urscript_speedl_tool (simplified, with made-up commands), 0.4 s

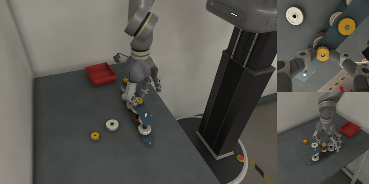R 13 507 584, 0 100 0, 57 0 82, 22, tips 0 -24 176, 30 94 176, 0 22 177, -30 96 176. Base. Camera 629, 2 63 77, 100 -2 0

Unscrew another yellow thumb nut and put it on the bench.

speedl(in_tool([-0.001, 0.000, -0.002, 0.00, 0.00, 0.40]), a=5)
rq_move(204)
set_thumb([0.000, -0.029, 0.006])
set_index([0.000, 0.003, -0.001])
set_middle([0.000, 0.030, 0.007])
set_ring([0.000, 0.003, -0.001])
set_base([0.000, 0.000, 0.000])
